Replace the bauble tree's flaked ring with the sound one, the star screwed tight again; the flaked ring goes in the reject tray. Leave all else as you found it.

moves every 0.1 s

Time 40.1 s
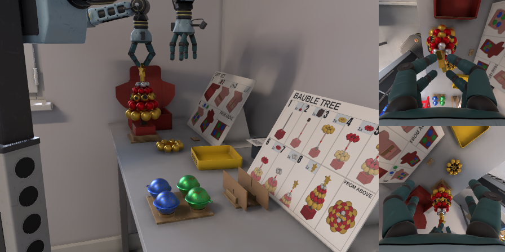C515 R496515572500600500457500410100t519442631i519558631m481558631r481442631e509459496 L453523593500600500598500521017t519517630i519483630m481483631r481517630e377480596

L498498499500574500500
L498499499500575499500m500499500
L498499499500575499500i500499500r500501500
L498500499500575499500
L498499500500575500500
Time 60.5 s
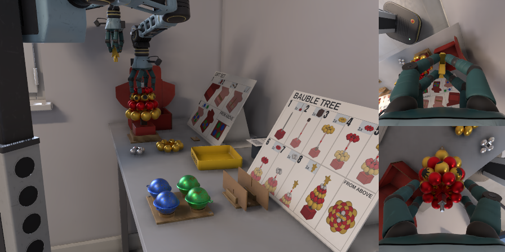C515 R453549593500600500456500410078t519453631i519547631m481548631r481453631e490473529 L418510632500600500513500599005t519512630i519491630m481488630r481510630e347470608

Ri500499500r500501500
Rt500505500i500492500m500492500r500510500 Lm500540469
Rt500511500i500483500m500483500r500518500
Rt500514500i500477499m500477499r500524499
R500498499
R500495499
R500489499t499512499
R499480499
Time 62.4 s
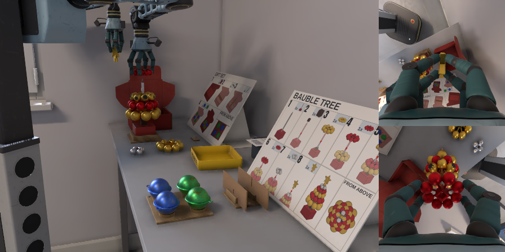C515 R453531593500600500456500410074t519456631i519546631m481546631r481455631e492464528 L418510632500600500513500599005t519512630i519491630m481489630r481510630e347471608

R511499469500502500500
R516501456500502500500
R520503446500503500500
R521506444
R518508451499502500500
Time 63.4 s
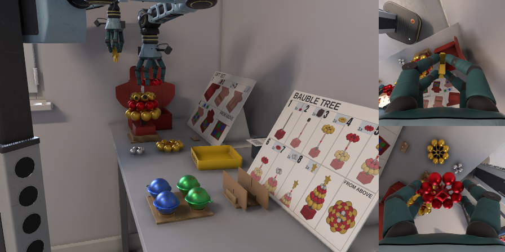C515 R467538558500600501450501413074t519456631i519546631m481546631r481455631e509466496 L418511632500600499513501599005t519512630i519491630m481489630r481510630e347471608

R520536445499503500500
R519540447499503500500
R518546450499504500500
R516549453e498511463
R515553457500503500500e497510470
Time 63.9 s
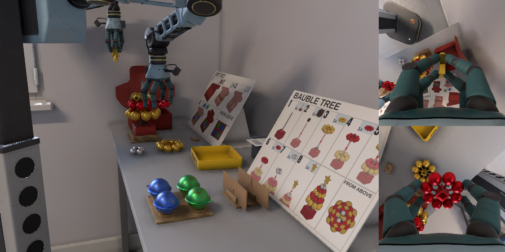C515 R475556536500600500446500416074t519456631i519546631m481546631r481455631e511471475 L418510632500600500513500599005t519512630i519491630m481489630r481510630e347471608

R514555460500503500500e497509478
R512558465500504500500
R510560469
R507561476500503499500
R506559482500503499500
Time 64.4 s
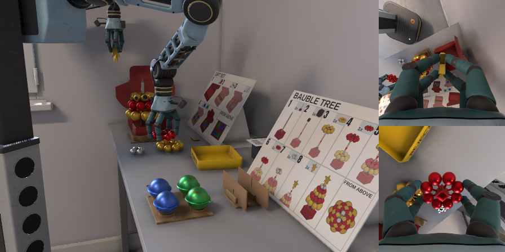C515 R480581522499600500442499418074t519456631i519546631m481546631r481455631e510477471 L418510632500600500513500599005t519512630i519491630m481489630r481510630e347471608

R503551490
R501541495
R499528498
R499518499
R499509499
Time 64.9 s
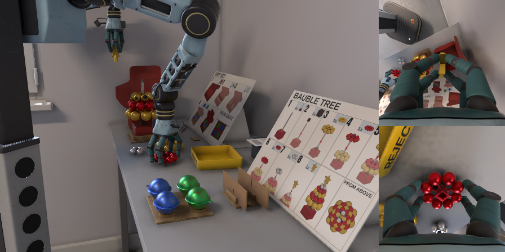C515 R481598519500600499441499420074t519456631i519546631m481546631r481455631e508485477 L418510632500600500513500599005t519512630i519491630m481489630r481510630e347471608

Rt500509500i500483499m500483499r500517499
Rt500503500i500494500m500494500r500506500
Rt500499500i500501500m500501500r500499500
Rt500497500i500503500m500503500r500497500
Rt500495500i500505500m500505500r500495500
Rt500494500i500505500m500506500r500495500
Ri500503500m500503500
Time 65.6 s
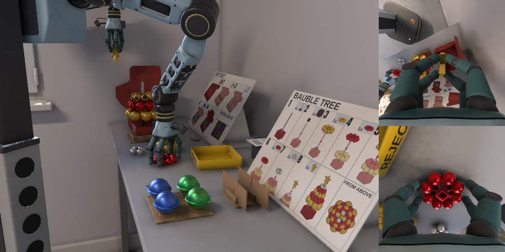C515 R481599519500600500441500420084t519450631i519551631m481551631r481450631e508486477 L418510632500600500513500599005t519512630i519491630m481489630r481510630e347471608

Rt500498500i500501500m500500499r500498500
Rm500499500
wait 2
R499493500e502495501
R499484500t500494500i500506500m500506500r500494500e503490496
R499468501500501500500t500487501i500515500m500514500r500485500e504483488
R498455501t500487500e504478480
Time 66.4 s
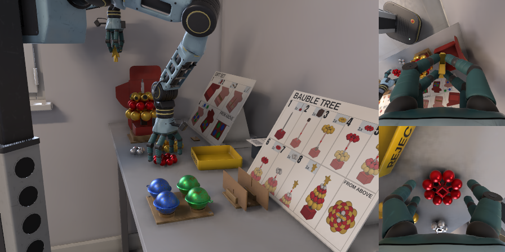C515 R481594520500600500440500420100t519442631i519558631m481557631r481442631e509483476 L418510632500600500513500599005t519512630i519491630m481489630r481510630e347471608

R497447503500502500500
R496446505500502500500
R496453507500503500500m500501500
R496460509
R494458513499502500500
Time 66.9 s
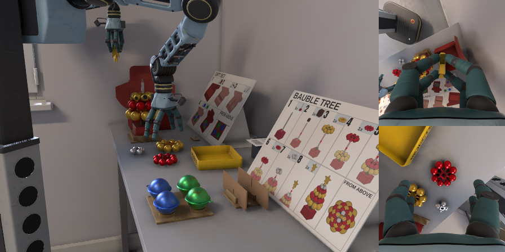C515 R480574522500600500438500422112t519434631i519567631m481566631r481433631e509475466 L418510632500600500513500599005t519512630i519491630m481489630r481510630e347471608

R492452518499503500500
R489446526500503500500
R486444532500504500500
R483446540500504501500e506486533
R481449545499504501500
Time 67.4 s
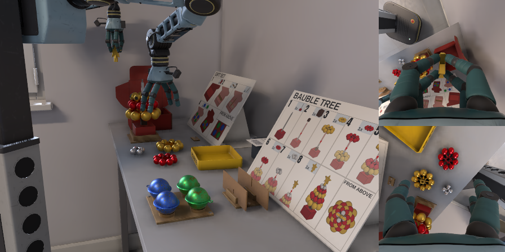C515 R476552533500600500434500425112t519434631i519567631m481566631r481433631e510470470 L418510632500600500513500599005t519512630i519491630m481489630r481510630e347471608

R479455551499503500500
R478460554500503500500
R476466557500504500500
R475470559501504500500
R474475560501504500500
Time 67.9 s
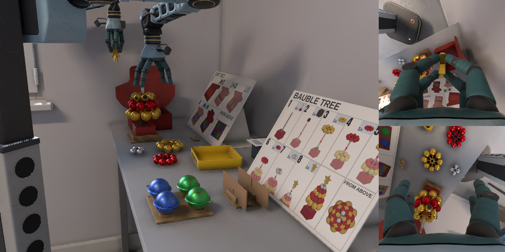C515 R468536556500600499430499429112t519434631i519567631m481566631r481433631e510466494 L418510632500600500513500599005t519512630i519491630m481489630r481510630e347470608

R474480561501504500500e478492561 Le502500500
R474485563501504500500
R474490563501504500500
R475497560
R478504554501503500500
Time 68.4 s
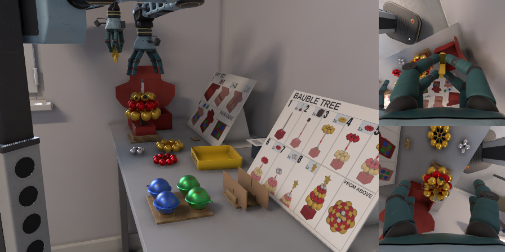C515 R457530582500600498426499433112t519434631i519567631m481566631r481433631e499464519 L418510632500600500513500599005t519512630i519491630m481489630r481510630e347470608

R485517539502502500500
R491529523502502500500
R497542510
R500549502
R501547499
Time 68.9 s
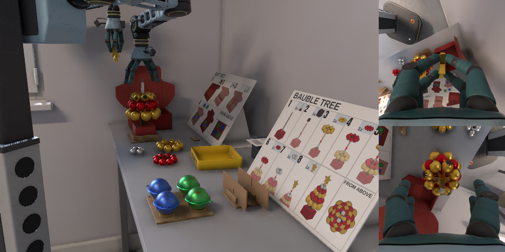C515 R453542594500600499424499435112t519434631i519567631m481566631r481433631e490470529 L418510632500600500513500599005t519512630i519491630m481489630r481510630e347470608

R501540498
R501531498
R500523498
R500515498
hold
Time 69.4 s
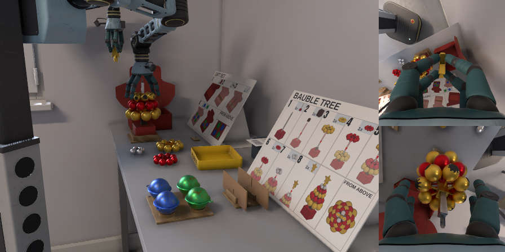C515 R453555593500600499424500434112t519434631i519567631m481566631r481433631e488477530 L418510632500600500513500599005t519512630i519491630m481489630r481510630e347470608

Lt500476487m500540468
hold
hold
Rt500512500i500488500m500488500r500512500
Rt500504501i500494502m500494502r500506502
Rt500502500i500497500m500497500r500503500
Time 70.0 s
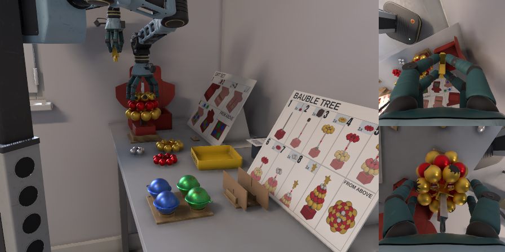C515 R453556593500600500424500434102t519441632i519560632m481559632r481440632e488477529 L418510632500600500513500599005t519512630i519491630m481489630r481510630e347470608

Rt500503499i500498499m500497499r500503499
Rt500503499i500498499m500498499r500502499
Rt500504499i500497499m500497499r500503499
Rt500502500i500499500m500498500r500501500
Rt500507502i500490502m500489502r500510502
Rt500513502i500481503m500480503r500519503
Rt500515502i500477503m500476503r500522503
R500496499
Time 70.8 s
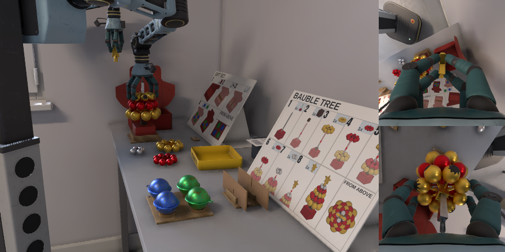C515 R453556593500600500424500434097t519444631i519557631m481557631r481444632e488477529 L418510632500600500513500599005t519512630i519491630m481489630r481510630e347470608

R500492499
R500484499
R500475499
R500467499
R500461498
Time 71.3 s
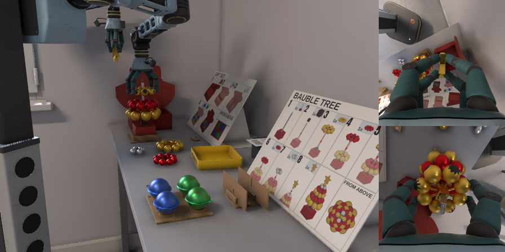C515 R453549593500600500424500434097t519444631i519557632m481557631r481444632e490474529 L418510632500600500513500599005t519512630i519491630m481489630r481510630e347470608

R500458498
R500457498
R500461499e502481499
R500469499e501483501
R500480499
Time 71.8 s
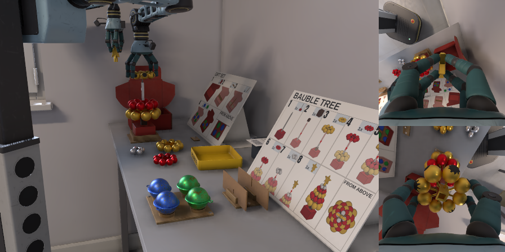C515 R453533593500600500424500435097t519444631i519557632m481557631r481444632e492466528 L418510632500600500513500599005t519512630i519491630m481489630r481510630e347470608

hold
hold
hold
hold
R503499494
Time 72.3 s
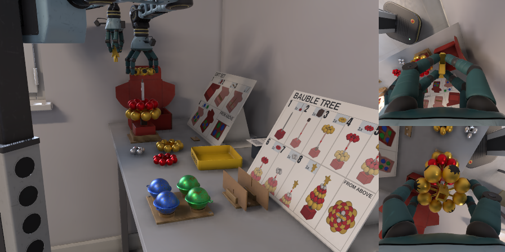C515 R453530593500600500424500434097t519444631i519557632m481557631r481444632e492464528 L418510632500600500513500599005t519512630i519491630m481489630r481510630e347470608

R509499489500499500500
R519498479500498500500
R527498472
R530499469500498500500
R529501470500498500500
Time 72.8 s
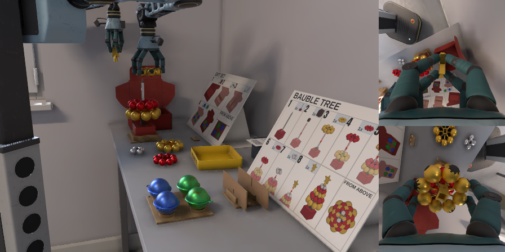C515 R462530584500600501426500433097t519444631i519557632m481557631r481444632e499463519 L418510632500600500513500599005t519512630i519491630m481489630r481510630e347470608

R527504471499497500500
R527506471499497500500
R532510466499497500500
R538513460499497500500
R542518456499496500500
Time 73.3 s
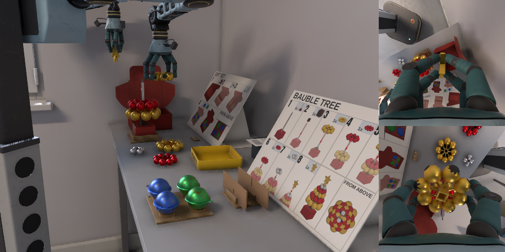C515 R476534571500600500429500430097t519444631i519557632m481557631r481444632e507465504 L418511632500600499513501599005t519512630i519491630m481489630r481510630e347470608

R543521455500496500500
R543525456500496500500
R542527456500496500500
R540530458499497499500
R539532458499497499500
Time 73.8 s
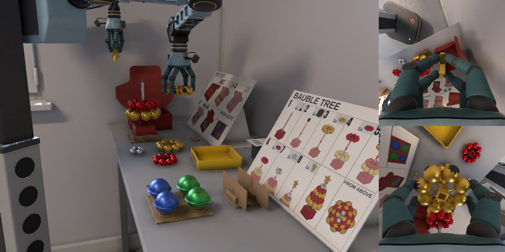C515 R494545553499600500433500426097t519444631i519557632m481557631r481444632e511468482 L418510632500600500513500599005t519512630i519491630m481489630r481510630e347470608

R539533459499496499500
R538535459500496500500e498503468
R538536460500496499500
R537537461500496499500
R537538462500496499500
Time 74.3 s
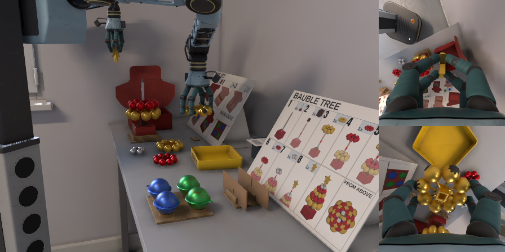C515 R510561536499600500438499422097t519444631i519557632m481557631r481444632e510470468 L418510632500600500513500599005t519512630i519491630m481489630r481510630e347471608

R536538463
R534537464500497499500
R530533468500497499500
R523525475
R515517483500498499500
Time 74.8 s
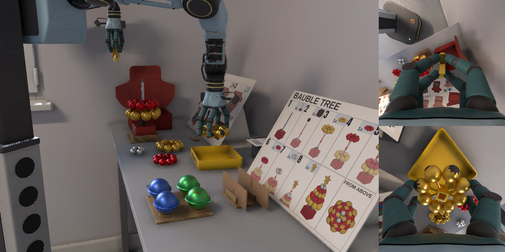C515 R523575523499600500441499419097t519444631i519557632m481557631r481444632e509473464 L418510632500600500513500599005t519512630i519491630m481489630r481510630e347471608

R507508491
R502503496
hold
hold
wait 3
R498499501
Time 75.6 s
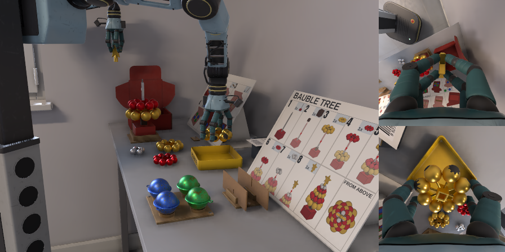C515 R525577521500600500442500419097t519444631i519557632m481557631r481444632e509473463 L418510632500600500513500599005t519512630i519491630m481489630r481510630e347471608

R497499501
hold
hold
hold
R499503500
R499509500
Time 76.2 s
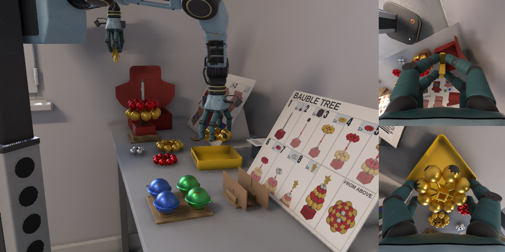C515 R524577521500600500442500419097t519444631i519557632m481557631r481444632e509473464 L418510632500600500513500599005t519512630i519491630m481489630r481510630e347471608

R499519501
R499528501
R498534501
R498535500
R498531500t499514502i501478503m501477502r501520502
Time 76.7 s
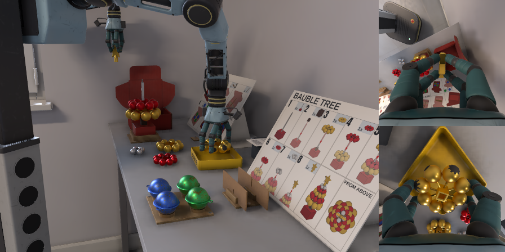C515 R524588522500600499442499419097t519444631i519557632m481557631r481444632e509478471 L418510632500600500513500599005t519512630i519491630m481489630r481510630e347471608

R499525500e499512519
R499518500
R499512499
R499507499
Rt500511502i501484502m501483502r501515502
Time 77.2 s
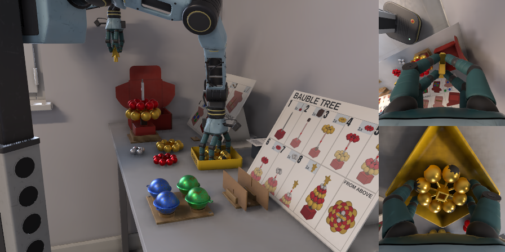C515 R524597522500600500442500419097t519444631i519557632m481557631r481444632e509482476 L418510632500600500513500599005t519512630i519491630m481489630r481510630e347470608

Rt500504501i500495501m500494501r500505501
Rt500499500i500501500m500501500r500499500
Rt500497500i500503500m500503500r500497500
Rt500496500i500504500m500504500r500496500
hold
Rt500497500i500501500r500499500
Rr500499500
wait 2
R499493500i500501500r500499500
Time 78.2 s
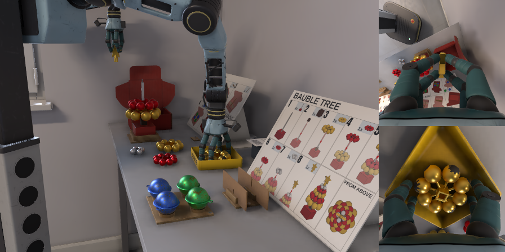C515 R524597522500600500442500419108t519437631i519562632m481562631r481438632e509482476 L418510632500600500513500599005t519512630i519491630m481489630r481510630e347470608

R498486500
R497474501
R494466503t500497500i500504500m500504500r500496500
R484463511500499500500
R472467520500498501500
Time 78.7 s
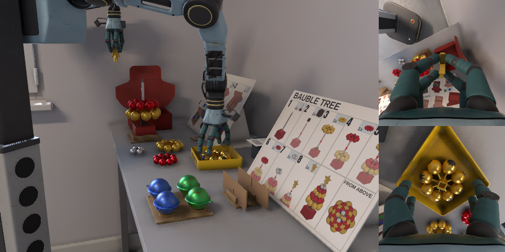C515 R523587523501600500442500419112t519435631i519566631m481565631r481435631e510477471 L418510632500600500513500599005t519512630i519491630m481489630r481510630e347470608

R460476530500497501500
R453486537500497501500
R449494540500497500500e501506534
R448499540500497500500e500506540
R448502540500497500500e497509544
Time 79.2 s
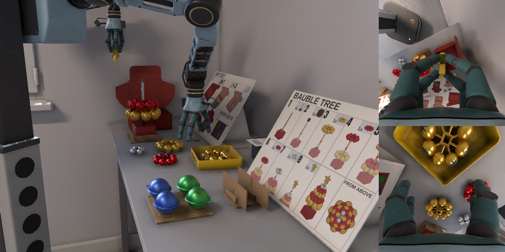C515 R505581538500600500445500416112t519434631i519567631m481566631r481433631e510477479 L418510632500600500513500599005t519512630i519491630m481489630r481510630e347470608

R448505539500497500500
R451505537500497500500
R455506533500497500500
R465504525
R476503517501498501500
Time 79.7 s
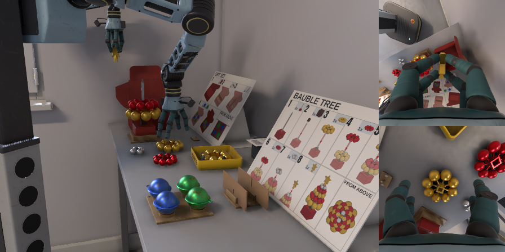C515 R485584553501600499449500414112t519434631i519567631m481566631r481433631e507483496 L418510632500600500513500599005t519512630i519491630m481489630r481510630e347470608

R487501508
R494500503
hold
hold
hold
hold
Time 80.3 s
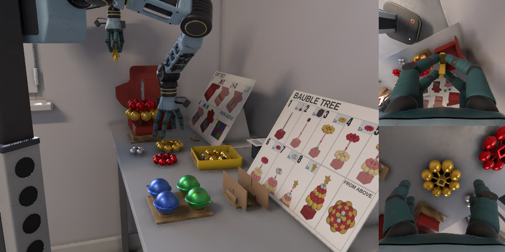C515 R482584556500600500450500414112t519434631i519567631m481566631r481433631e506484498 L418510632500600500513500599005t519512630i519491630m481489630r481510630e347470608

hold
R500500498
R501500498
hold
hold
hold
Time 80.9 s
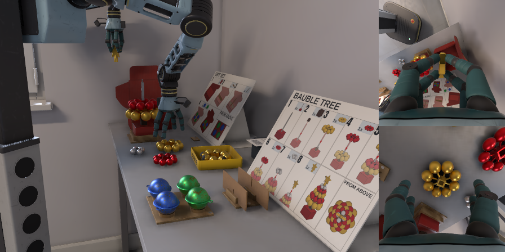C515 R483584556500600500450500414112t519434631i519567631m481566631r481433631e506484498 L418510632500600500513500599005t519512630i519491630m481489630r481510630e347470608

R500504499
R500509499
R500517499
R500523500500501500500
R501526500
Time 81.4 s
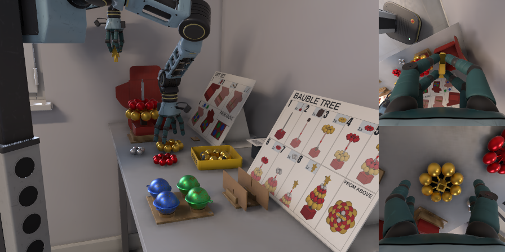C515 R483590556499600500449499414112t519434631i519567631m481566631r481433631e505486499 L418510632500600500513500599005t519512630i519491630m481489630r481510630e347470608

R500525500
R500520499
R499515499
R500509499
R499504499
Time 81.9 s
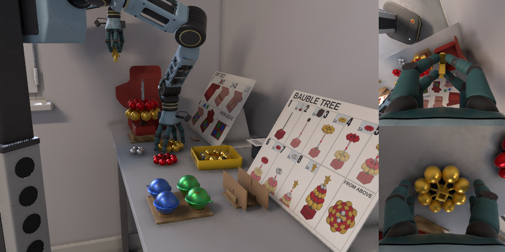C515 R483598556499600500449499414112t519434631i519567631m481566631r481434631e502491502 L418510632500600500513500599005t519512630i519491630m481489630r481510630e347470608

hold
hold
Rt500506500i500494500m500494500r500506500
Rt500507501i500494501m500495501r500506501
Rt500506502i500491503m500491503r500509503
Rt500504500i500493499m500496500r500507499
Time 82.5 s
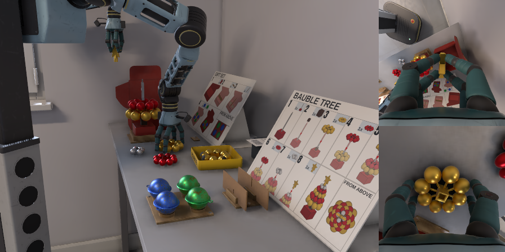C515 R483598556500600500449500414102t519441632i519559633m481559633r481441633e502491502 L418510632500600500513500599005t519512630i519491630m481489630r481510630e347470608

Ri500494498r500506498
Rt500498499i500505498m500503499r500496498
Rt500502501i500496502m500494502r500504502
Rt500509502i500487504m500485503r500513504
Rt500516502i500476503m500476502r500523503
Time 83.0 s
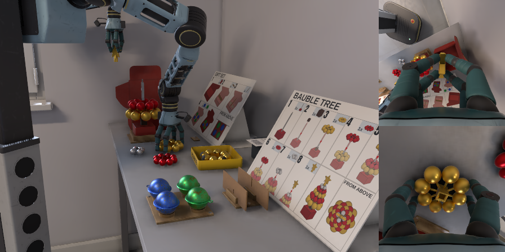C515 R483598556500600500449500414097t519443632i519557633m481557633r481443633e502491502 L418510632500600500513500599005t519512630i519491630m481489630r481510630e347470608

R499496499i500479502r500522502
R499492499
R500486499m500478502e504491501
R499482499i500479502
R500482499m500477502
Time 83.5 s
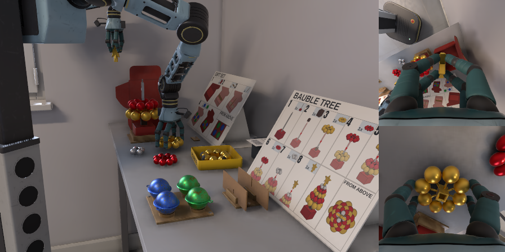C515 R483593556500600500449500414096t519444632i519557632m481557632r481444632e503489501 L418510632500600500513500599005t519512630i519491630m481489630r481510630e347470608

R499485499
R499490500
hold
hold
hold
R499493499
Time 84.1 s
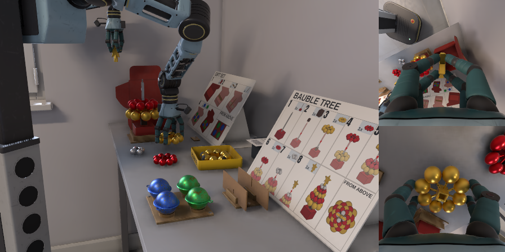C515 R483590556500600500449500414096t519444632i519557632m481557632r481444632e504486500 L418510632500600500513500599005t519512630i519491630m481489630r481510630e347470608

R499486499500501500500
R499471500500503500500
R498459501500504500500
R497446502500505500500
R496440503499506500500
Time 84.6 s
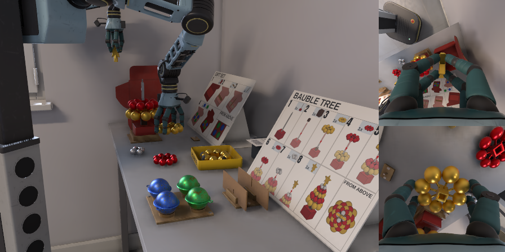C515 R483578556500600500446500416096t519444632i519557632m481557632r481444632e507481496 L418510632500600500513500599005t519512630i519491630m481489630r481510630e347470608

R494436505499507500500
R492435508499507500500e505474497
R489435512499507500500e503475502
R486437515499506500500e500477510
R483441520499506500500e498481515
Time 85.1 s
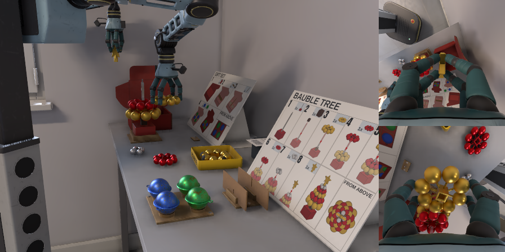C515 R480551560500600500438500422096t519444632i519557632m481557632r481444632e509470494 L418510632500600500513500599005t519512630i519491630m481489630r481510630e347470608

R480448523500506500500e495481523
R480459523500505500500e493486525
R480470521499504500500
R479477523499504501500
R476481528500504501500
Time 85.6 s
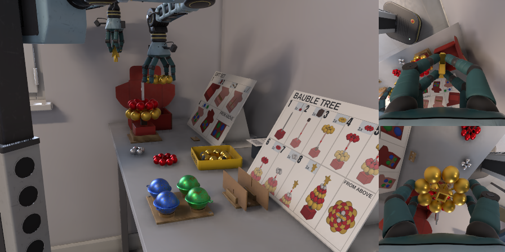C515 R472535570500600499432500427096t519444632i519557632m481557632r481444632e507465503 L418510632500600500513500599005t519512630i519491630m481489630r481510630e347470608

R469485537500505500500
R464489543501506500500
R462494545501506500500
R464498542501506500500
R472501532
